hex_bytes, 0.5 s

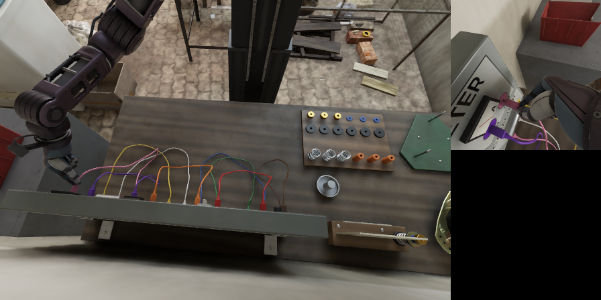R -402 524 121, 37 71 -60, -86 51 7, 0, tips 12 32 104, 15 44 106, 6 36 60, -8 34 53, -18 32 49. Base. Camera 739, -2 93 36, 100 3 0

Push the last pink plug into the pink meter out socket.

8627F0838800800800FFF8008008008008008007FE8017CE8017FC7DF8058047D87FC8007FD
